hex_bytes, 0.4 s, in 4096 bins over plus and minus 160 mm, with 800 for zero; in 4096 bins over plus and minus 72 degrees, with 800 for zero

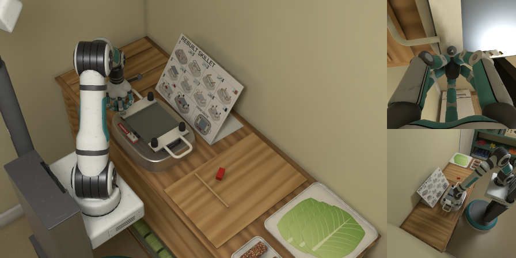R -252 1410 1352, 0 100 0, -38 0 -92, 24, tips 0 -18 147, 19 -6 146, 13 17 147, -12 17 147, -18 -6 146. Base. Camera 1556, 3 75 66, 100 -4 0

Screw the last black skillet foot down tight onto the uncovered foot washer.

810803802800800800F0B800800800800800800800800800800800800800800800800800800
